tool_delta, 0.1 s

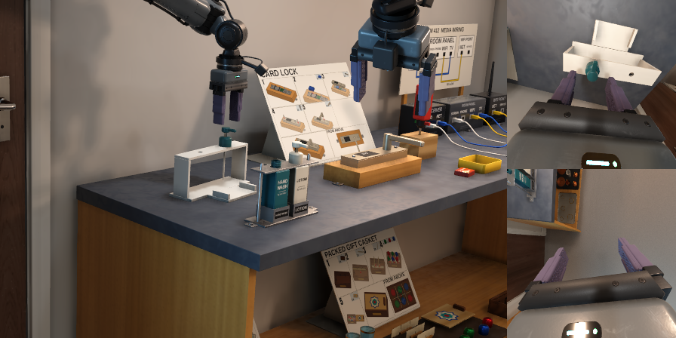R 225 202 1288, 13 90 42, 89 8 -44, 94. L -43 401 2083, 0 100 1, -58 1 -82, 56. Camera 580, 1 25 97, 100 -6 0

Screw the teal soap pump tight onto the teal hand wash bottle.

R500500500 L501501524500500500501
